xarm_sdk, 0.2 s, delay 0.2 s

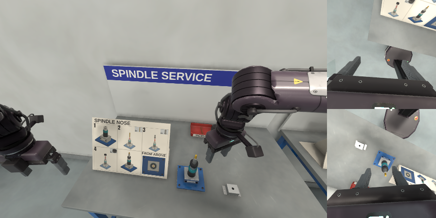R 396 -196 317, 0 0 -100, -34 94 0, 56. L 362 363 314, 0 0 -100, 0 -100 0, 110. Base. Camera 142 -2 718, 80 -3 -60, -3 -100 0
right.set_servo_cartesian([396.0, -195.7, 317.2, -179.8, 0.1, -160.0])
right.set_gripper_position(430)
left.set_servo_cartesian([361.9, 362.6, 313.8, 179.9, 0.1, 0.0])
left.set_gripper_position(850)
base.move(0.0, 0.0, 0.0)

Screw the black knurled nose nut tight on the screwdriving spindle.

finish()
